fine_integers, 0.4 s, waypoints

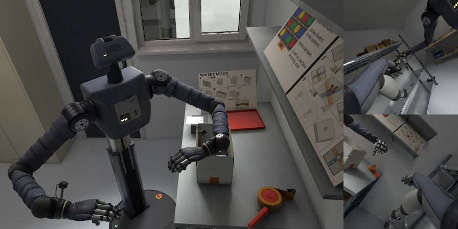R 464 -318 282, 37 46 -81, 50 63 59, 96, tips 15 -12 123, 21 106 124, 4 106 125, -13 107 122, -28 104 103. L 468 3 310, -17 -69 -70, 17 68 -71, 43, tips 15 -18 124, 21 -75 125, 4 -78 125, -12 -79 121, -28 -88 109. Base. Camera 1068 -416 1095, -67 47 -57, 62 78 -8
46372,-31760,28239,9269,26476,8617,9600,1492,-1250,12291,2084,10585,12415,366,10574,12515,-1278,10713,12184,-2764,10362,10262,46805,286,30966,-3437,-27988,11652,4318,1517,-1786,12406,2103,-7450,12538,391,-7758,12496,-1244,-7888,12149,-2775,-8790,10899,0,0,0

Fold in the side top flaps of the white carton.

46405,-32041,28039,9308,26480,8559,9600,1509,-1174,12288,2077,10518,12419,371,10594,12512,-1270,10641,12183,-2779,10493,10222,46819,123,31051,-3341,-28063,11628,3215,1516,-2164,12406,2101,-6641,12539,393,-7057,12495,-1243,-7083,12152,-2789,-7848,10932,5,-3,-14
